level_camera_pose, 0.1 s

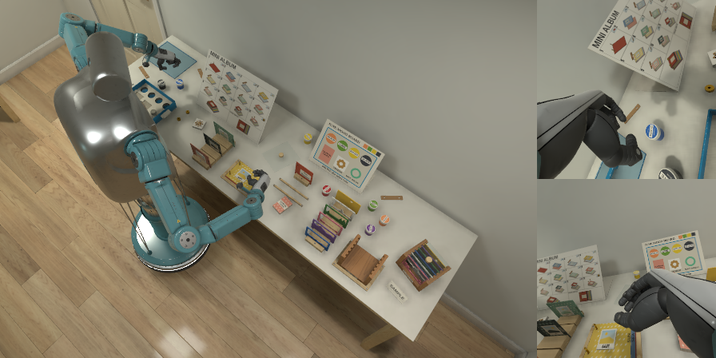R -52 1450 827, -46 58 67, 83 0 57, 12, tips 15 33 124, 21 60 125, 4 60 125. L -480 1487 1464, -5 99 10, -94 -2 -33, 16, tips 17 -25 107, 17 -69 108, 6 -44 74. Base. Camera 2438, 1 87 49, 100 -1 0
R487863457454558567583500557012t500500500i500500500m500500500 L380872616495599510406498467016t500500500i500500500m500500500 B500500500

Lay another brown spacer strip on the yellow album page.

Ri499500500m500501500 L375875628492599511407496463016i500501500
